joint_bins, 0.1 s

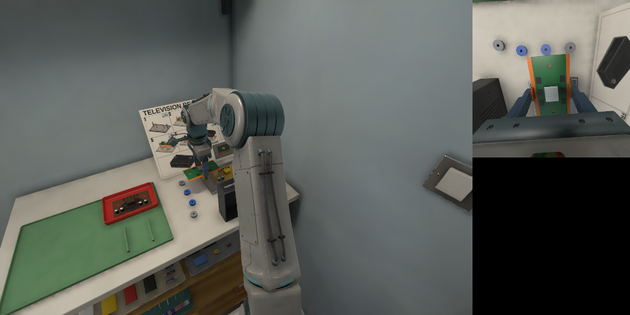R joints 24 34 23 86 -14 63 89, 617 -84 952, 0 0 -100, 100 4 0, 71. Torso joints 459. Base. Camera -1 108 1484, 69 -39 -61, -49 -87 0

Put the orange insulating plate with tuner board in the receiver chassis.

133 133 128 119 126 131 120 161 128 128 128 128
